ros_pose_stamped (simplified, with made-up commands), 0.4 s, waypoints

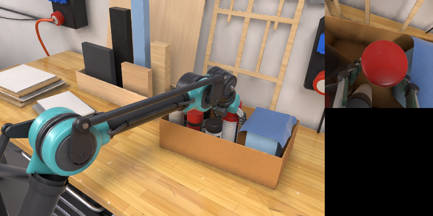R 899 509 126, 36 44 -82, 77 -63 0, 77. Camera 542 -395 714, 10 86 -50, 99 -12 0
pose: {position: {x: 0.8992, y: 0.5085, z: 0.1262}, orientation: {x: -0.862, y: -0.409, z: -0.270, w: 0.128}}
gripper: {position: 0.0773}

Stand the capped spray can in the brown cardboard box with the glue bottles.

pose: {position: {x: 0.8933, y: 0.5008, z: 0.1474}, orientation: {x: -0.862, y: -0.409, z: -0.269, w: 0.128}}
gripper: {position: 0.0774}
